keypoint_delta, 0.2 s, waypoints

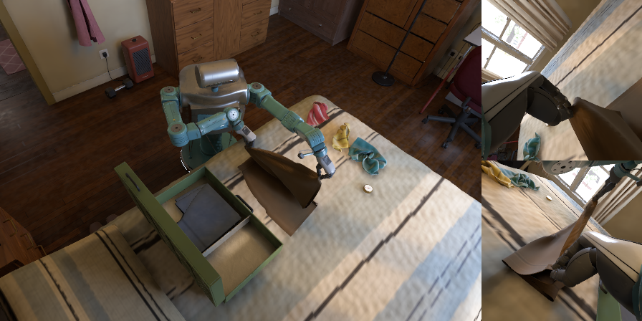R 142 1258 1087, 11 99 6, 79 -5 -61, 0, tips 16 29 124, 20 42 123, 3 44 124. L 476 1154 819, 9 99 6, -73 2 68, 0, tips 16 -29 124, 21 -45 124, 7 -44 124. Base. Camera 1409, 6 79 61, 100 -7 0

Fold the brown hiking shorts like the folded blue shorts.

R495513491501499503502499504t502525491i498487492m502494496 L481510484506501495506500494t503471489i497516491m498506496 B500500500
